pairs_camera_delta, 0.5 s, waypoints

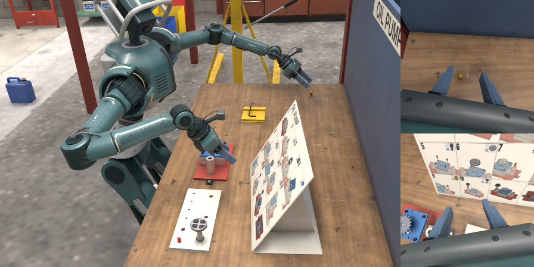R 89 64 1285, 68 54 51, 26 47 -84, 58. L 500 -238 1915, 74 67 1, -43 48 -76, 51. Base. Camera 1743, -8 -86 -51

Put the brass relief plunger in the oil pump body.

R: position x=-1 y=+1 z=-1 rotation rx=+0.1 ry=+0.0 rz=-0.1 | L: position x=-1 y=-1 z=-1 rotation rx=+0.1 ry=+0.0 rz=-0.1 | base forward=+6 left=+7 turn_left=+0.0
